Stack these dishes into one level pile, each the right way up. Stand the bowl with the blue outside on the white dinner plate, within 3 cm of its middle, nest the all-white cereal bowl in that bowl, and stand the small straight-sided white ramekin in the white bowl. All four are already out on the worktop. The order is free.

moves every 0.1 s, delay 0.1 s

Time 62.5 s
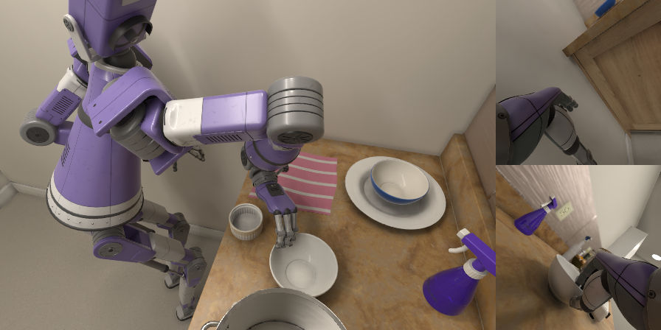C545 R520656338505578438539441429011t514531625i521557626m504557626r487563622e519573349 L436707454521598507407522471096t515512623i521394624m504394625r487393622e337637428

Rt501503499m500499499
Rt502519494i499492496m500495497r500498499
Rt504533486i499485492m501490494r500496499
Rt506541478i498478487m501486492r501494498
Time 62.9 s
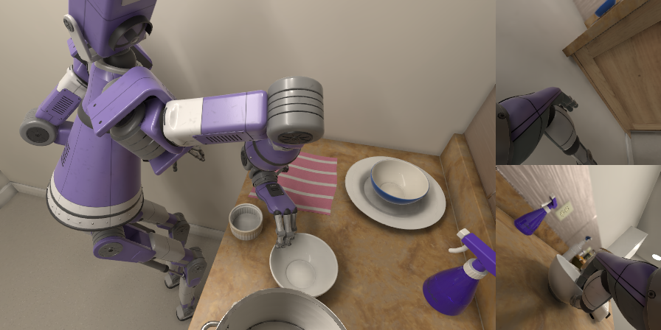C545 R520656338505578438539441429003t514536624i521552625m504555626r487563621e519573349 L436707454521598507407522471096t515512623i521394624m504394625r487393622e337637428

Rm501487493
Rt506537479m500487493
R500497500i497479489
R502488500499499500500t506537479m500487494
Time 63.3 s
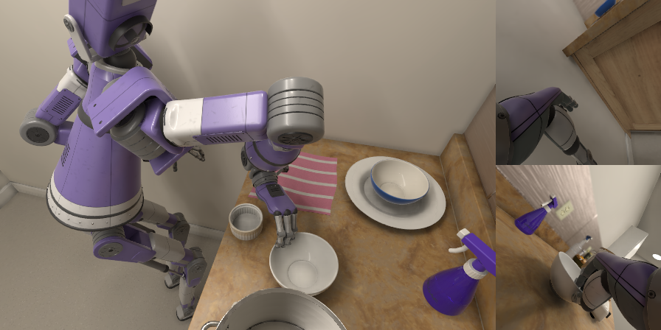C545 R520657338504578438539442429000t514539623i522551624m504554625r488560620e519573348 L436707454521598507407522471096t515512623i521394624m504394625r487393622e337637428

R505478501499497500500
R515472503500491500500
R526470506500485500500i497476487r500499500
R537471510499482500500
